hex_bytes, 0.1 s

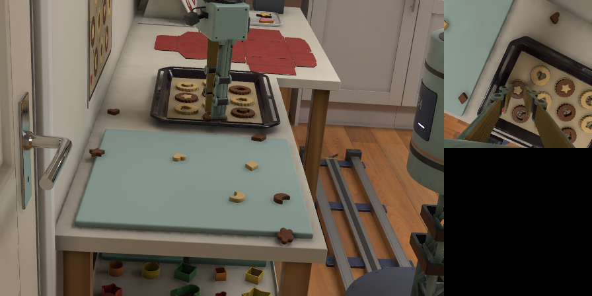R 26 562 1587, 0 100 0, -33 0 94, 33. Camera 1399, 3 39 92, 100 -7 0

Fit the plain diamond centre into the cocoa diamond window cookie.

8097A37818008007ABCFB
